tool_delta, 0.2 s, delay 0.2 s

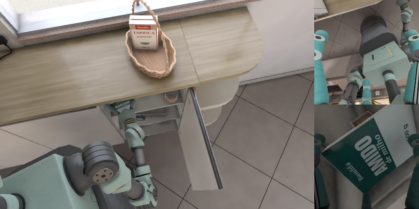R -218 1070 452, -37 38 85, -72 46 -52, 142, tips 0 -86 145, 74 43 144, -74 43 144. L -490 384 227, 0 100 0, 88 0 47, 142, tips 0 82 147, 71 -41 147, -71 -41 147. Camera 1956, -2 92 38, 100 2 0

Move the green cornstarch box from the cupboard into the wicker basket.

R500500500500500500494t500510502i485490503m499501500 L500500500500500500500
